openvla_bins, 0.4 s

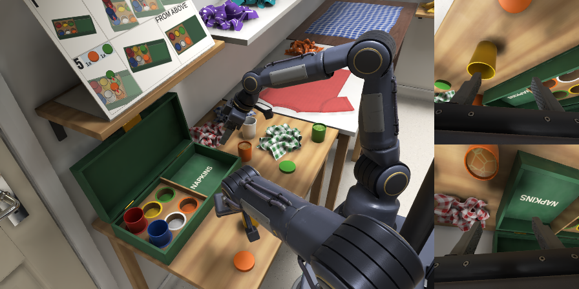R 27 -40 1095, -40 66 64, -18 63 -75, 78. L 49 172 859, -1 39 92, -98 18 -9, 78. Base. Camera 802, -8 -77 -64

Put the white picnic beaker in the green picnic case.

166 99 172 129 146 142 182 145 122 142 128 128 128 182 128 128 128
